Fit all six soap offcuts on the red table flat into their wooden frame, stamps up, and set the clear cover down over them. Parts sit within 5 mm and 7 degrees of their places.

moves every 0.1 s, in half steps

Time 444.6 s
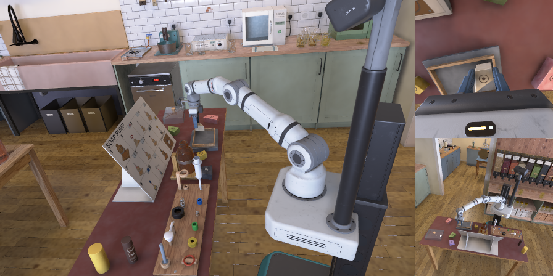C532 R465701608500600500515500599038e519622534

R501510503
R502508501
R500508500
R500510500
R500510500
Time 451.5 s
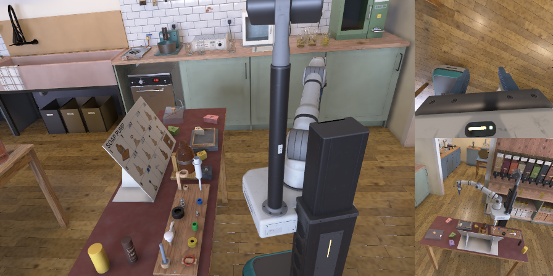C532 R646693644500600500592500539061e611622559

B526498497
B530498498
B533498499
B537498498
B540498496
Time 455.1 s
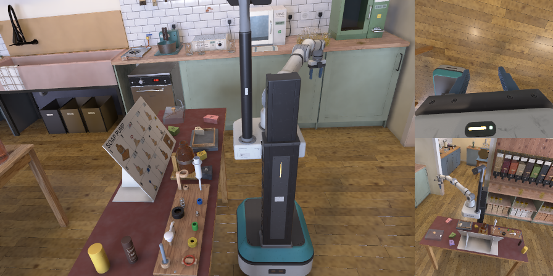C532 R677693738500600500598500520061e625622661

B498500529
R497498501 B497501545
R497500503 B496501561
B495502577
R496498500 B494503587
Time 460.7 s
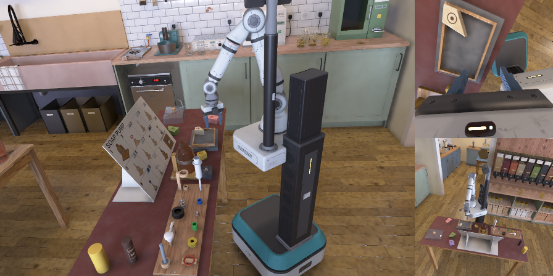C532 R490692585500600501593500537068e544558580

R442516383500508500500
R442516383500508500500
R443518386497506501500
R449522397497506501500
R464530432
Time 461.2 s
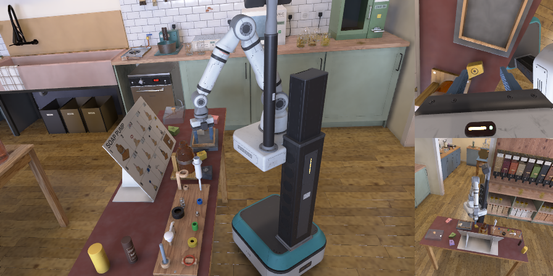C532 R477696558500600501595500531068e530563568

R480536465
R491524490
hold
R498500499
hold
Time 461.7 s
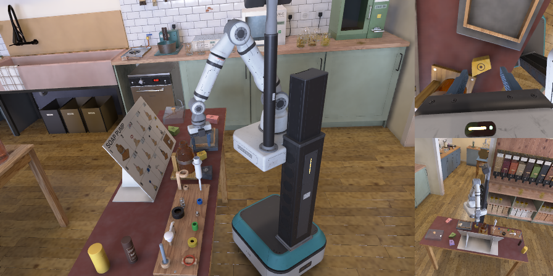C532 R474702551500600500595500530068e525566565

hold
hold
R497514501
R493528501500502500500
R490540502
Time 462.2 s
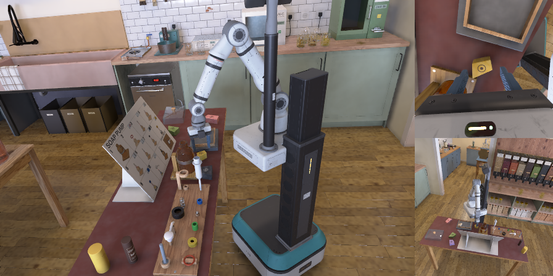C532 R473705551500600500595500530068e522568565

R492542503
R495536502
R498526499
R501514498
hold
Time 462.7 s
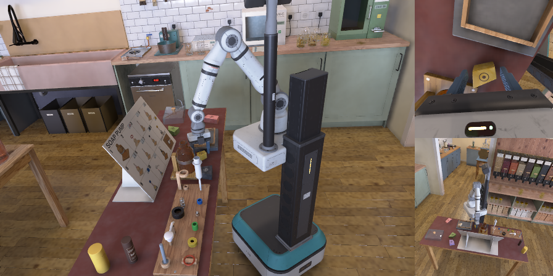C532 R472713552500600500596500529068e515572563

hold
R500500500500500500476
hold
hold
hold
hold
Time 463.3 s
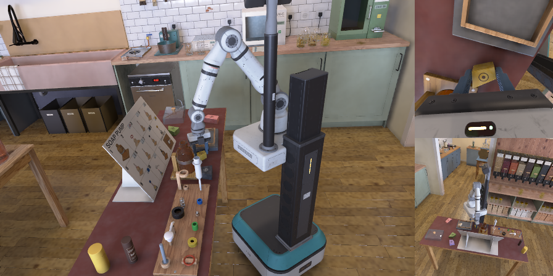C532 R472713552500600500596500529050e515572563

hold
hold
hold
R501478503
R501458503500496500500
R499448506500478500500
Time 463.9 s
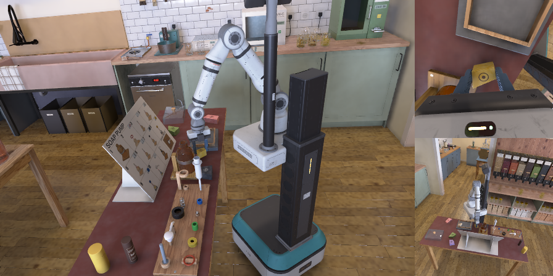C532 R472707552500600500595500532049e518570564

R497452512500458500500
R497462518500446500500
R498470521500440500500
R498476521500440500500
R497478518500440500500
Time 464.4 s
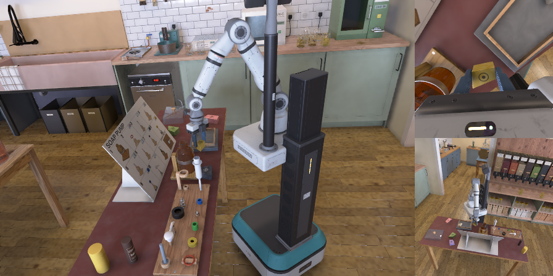C532 R471699557500600500567500574049e526565568

R497480518500438500500
R496482520500438500500
R498484521501440498500
R497486518501440498500
R497488518500440500500
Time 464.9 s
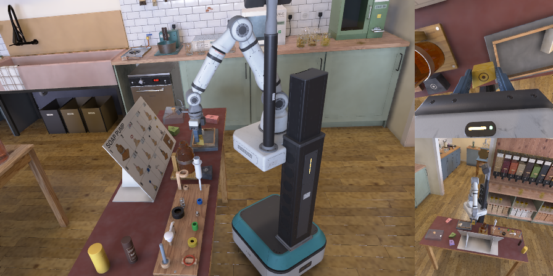C532 R470694562500600500517500599049e528564571

R498490519500440500500
R498492519500438500500
R496494520500438500500
R496496520500440500500
R497496518500440500500
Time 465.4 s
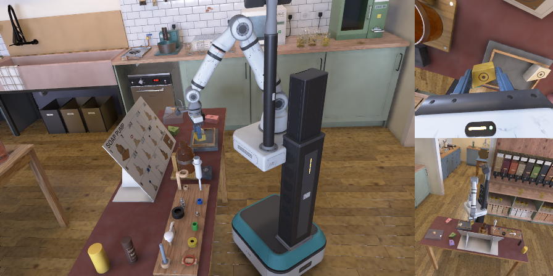C532 R469693567500600500462500593049e529563573

R498498519500438500500
R498500519500438500500
R496502520500440500500
R496502520500440500500
R497504518500440500500
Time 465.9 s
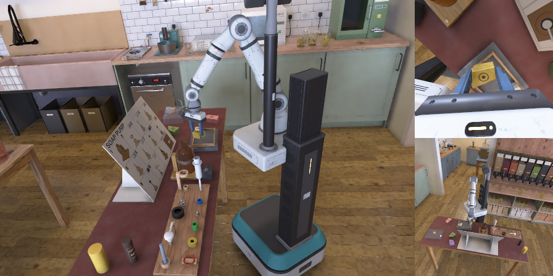C532 R468693572500600500419500558049e529563575

R497508518500440500500
R497512518500442500500
R497516518500446500500
R497526512499464502500
R500534504499482502500
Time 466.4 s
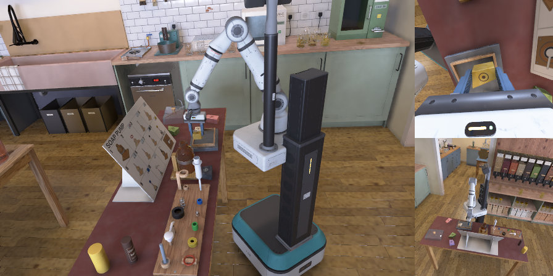C532 R467698576500600499402500519049e525565577

R499524502502494501500
R502508501
R500500500500500500500
hold
R500500500
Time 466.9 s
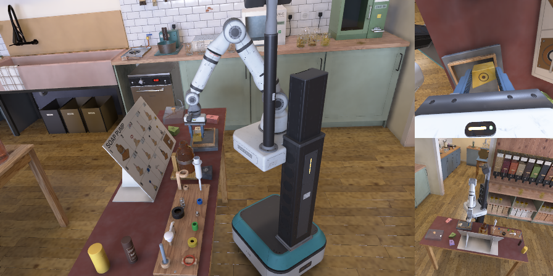C532 R467700576500600500401500517049e523566577

hold
R500502500
R498508499497500501500
R498510499
R500510500
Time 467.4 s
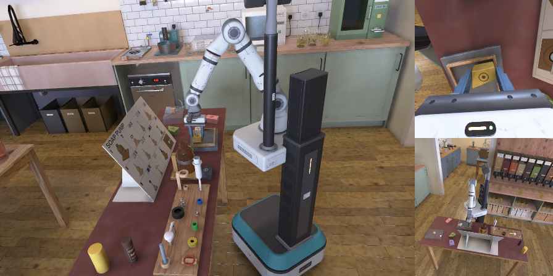C532 R467702576499600499401500517049e522567577

R500508500
R500510500
R500510500
R500510500
R501510498
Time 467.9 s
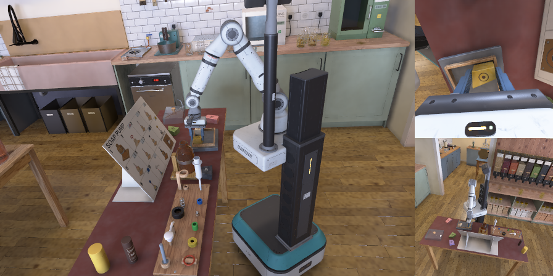C532 R467705576499600499401500517049e520568577

R499508497
R497508497
R496508498
R498510499
R498508499
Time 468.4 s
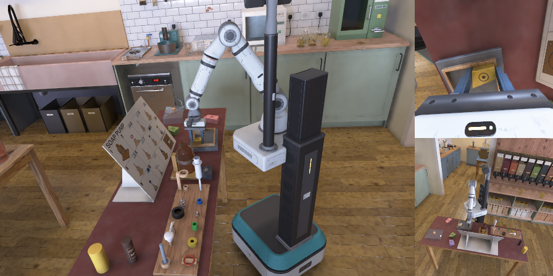C532 R467707575499600499401500517049e517569577

hold
hold
R498502499500500500510
R498502499500500500508
hold
hold
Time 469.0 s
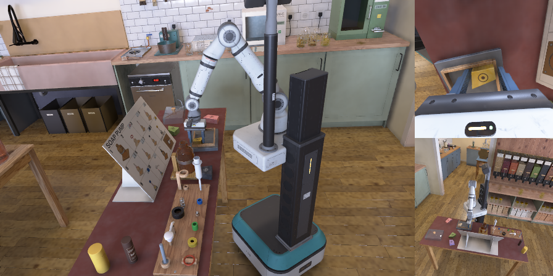C532 R466708575500600499401500517057e516570577

R502496501
R502478501
R500460504500504500500
R495446522500518500500
R488442543501536498512
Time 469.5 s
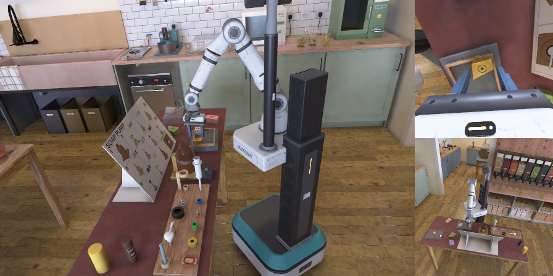C532 R466699578500600499403500526057e522567578

R479452558501550498500
R474468565500558500500
R471478566500560500500
R470480565503560499500
R467484562503560499500
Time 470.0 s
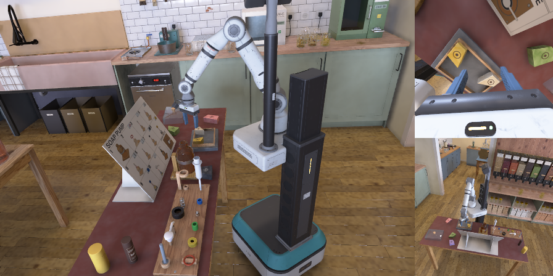C532 R458691595500600500430500571069e524566584

R462488558503560499500
R458494556500560500500
R457498553500560500500
R456500551500560500500
R453504549502560501500
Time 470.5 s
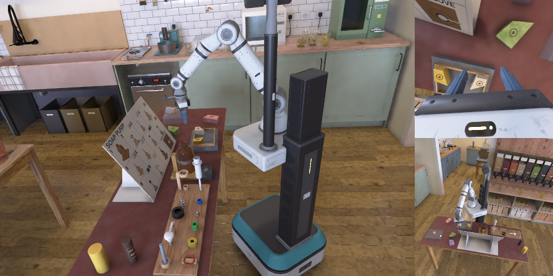C532 R447690609500600500478500598069e517571591

R449508548502560501500
R446512544500560500500
R443516541500560500500
R442520538502560501500
R441524535502558501500
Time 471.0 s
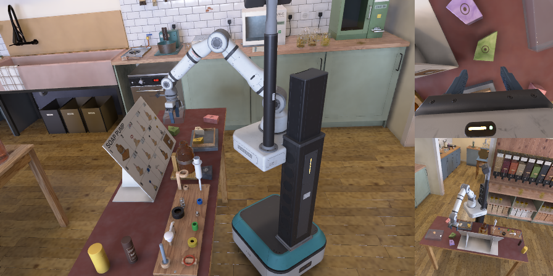C532 R432694621500600500533500594069e506580597

R444526533500552500500
R463534521500536500500
R481538509501518503500
R496524500
R498508499
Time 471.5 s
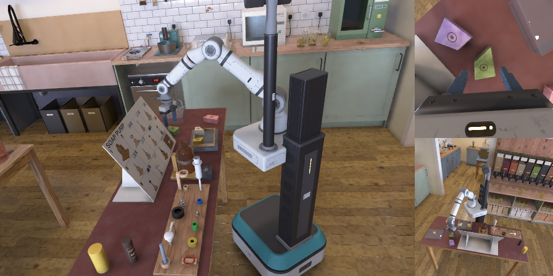C532 R425702624500600500553500585069e498589601

hold
hold
R500512500
R502526501
R500540500
R499544502
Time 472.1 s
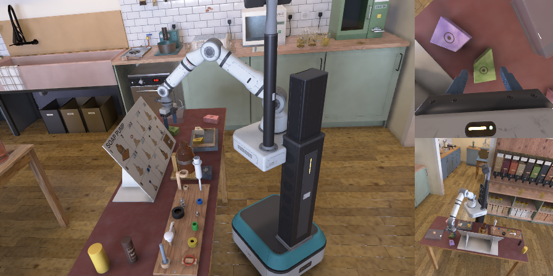C532 R425707625500600500553500585069e496591602

R500538500
R500528500
R500514500
hold
hold
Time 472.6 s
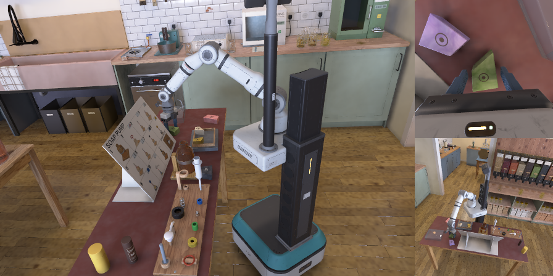C532 R425713625500600500553500585069e494595602

R500498500498500499477
hold
R500500500500500500500
hold
hold
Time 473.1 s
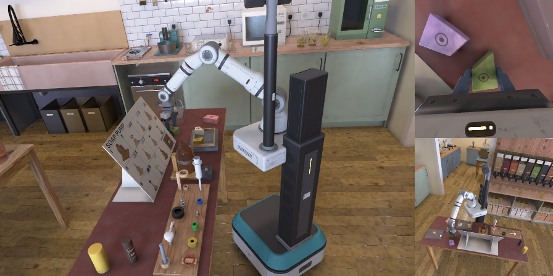C532 R425713625500600500553500585051e494595603

hold
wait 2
R500480500
R505460498
R531440489500494500500
R559434480500488500500
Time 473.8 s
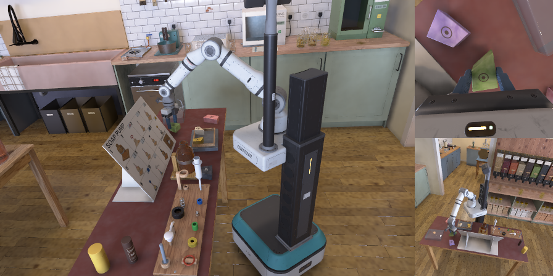C532 R429704623500600500550500586051e498590601

R584436471500482500500
R600448465501478498500
R610458463501476498500
R613466462499476497500
R614476462498476499500
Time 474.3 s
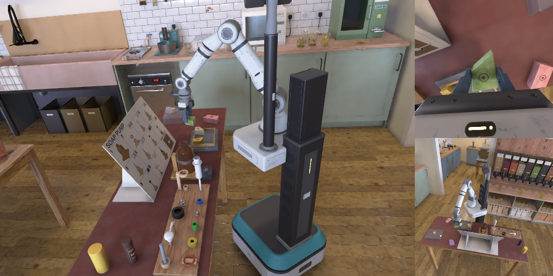C532 R456692614500600500532500595051e519570594

R613484462498476499500
R610496463501478498500
R598508466501480498500
R562526479500486500500
R526534491
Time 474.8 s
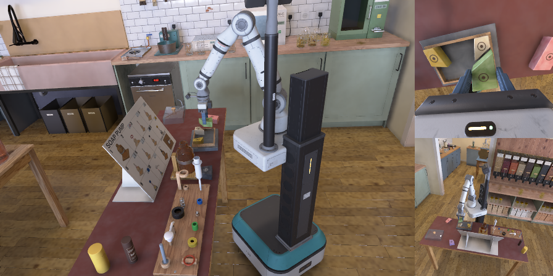C532 R479694606499600500516500599051e534562589

R504526500
R500508500
hold
hold
hold
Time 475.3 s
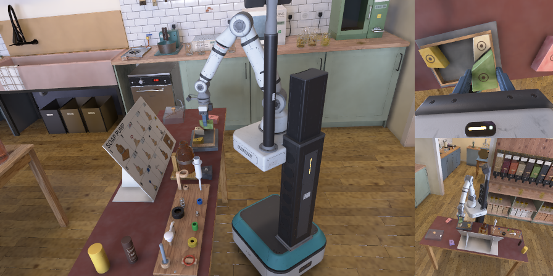C532 R480697606500600500516500599051e532562590

R500504500499500497500
R500508500
R500512500
R500512500
R500510500
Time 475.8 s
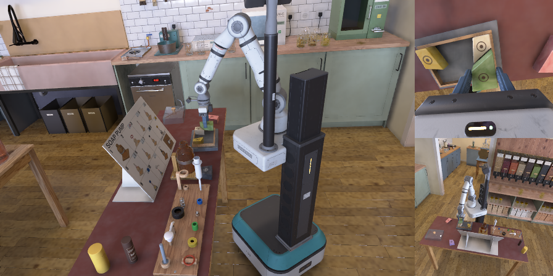C532 R480699606501600500516500599051e530564590

R500510500
R500510500
R500510500
R500510500
R500512500
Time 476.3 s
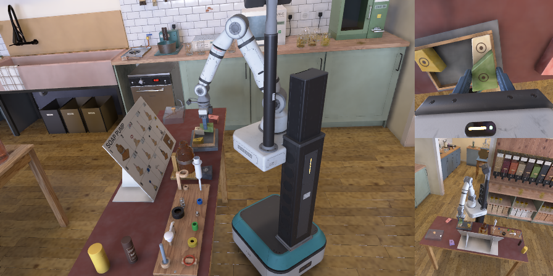C532 R479702606501600500516500599051e528565591

R500512500
R500510500
R500510500
R503510499
R502510501
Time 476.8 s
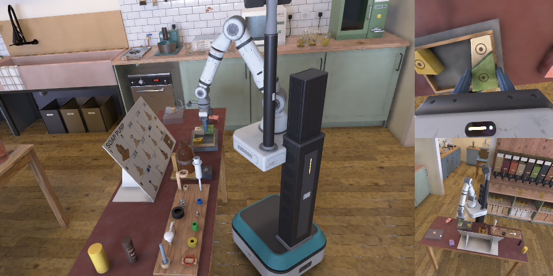C532 R480705606501600500516500599051e525566592

R502510501
R502510501
R502510501
hold
hold
R500502500500500500510
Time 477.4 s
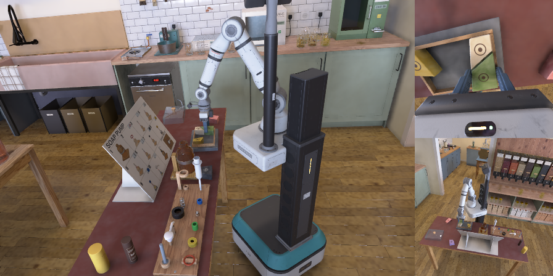C532 R480707606501600500516500599051e523567593

R500502500500500500508
hold
hold
R500496500
R500480500
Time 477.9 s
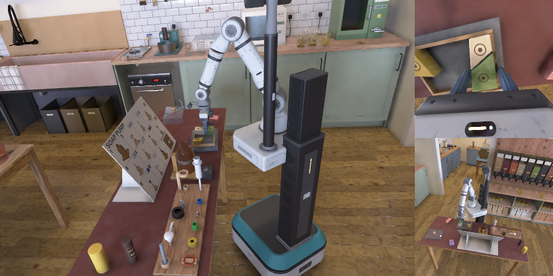C532 R480708606501600500516500599059e523567593

R497462501500502500500
R483448508500518500500
R467446516500536500506
R451458527500550500500
R445472531500556500500
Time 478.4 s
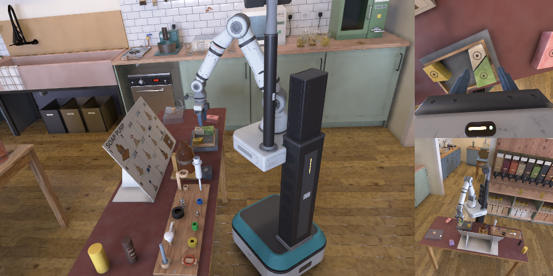C532 R474696610500600500538500593063e529564592

R444478534500560500500
R444480539502560501500
R446482540502558501500
R446486540500558500500
R446488540500560500500
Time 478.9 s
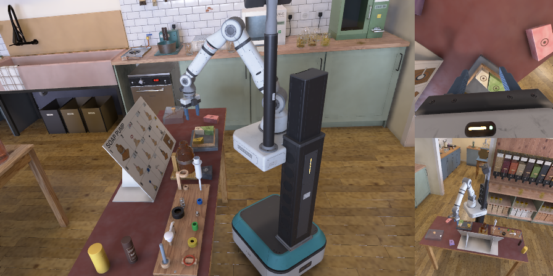C532 R459691620500600500580500560065e522568596

R445490542502560501500
R444492539502560501500
R444494534500560500500
R443496530500558500500
R444500528502558501500
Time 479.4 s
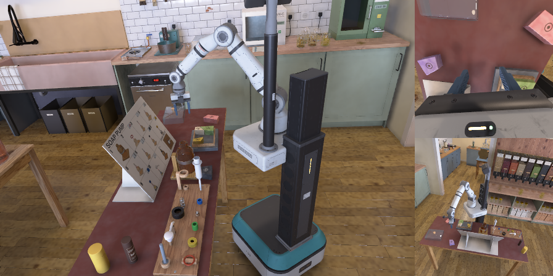C532 R444689629501600500600499509065e513575601

R444502524502560501500
R442504518500560500500
R439506510499558502500
R437510503501558503500
R437512494502560501500
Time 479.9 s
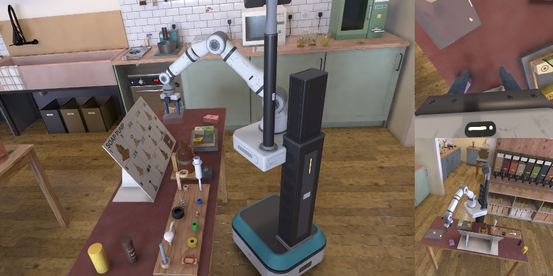C532 R428691633500600500590500456065e503585604

R434514487500560500500
R432516477500560500500
R431518468502558501500
R431522457502556501500
R437526455500552500500
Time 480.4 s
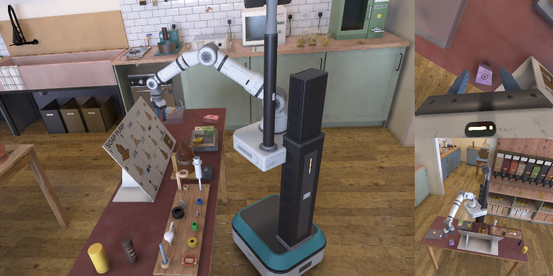C532 R412695628501600500559500419065e491598602

R458534466500534500500
R481538483499516502500
R495524496
R500508500
hold
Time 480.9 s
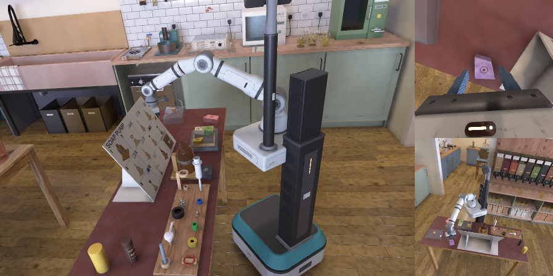C532 R404702622500600500540500408065e486605600

hold
R499512502
R499528502
R499540502
R497542501
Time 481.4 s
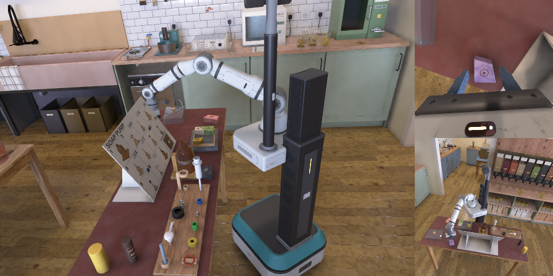C532 R404707622500600500540500408065e485607601

R500536500
R500526500
R500512500
hold
hold
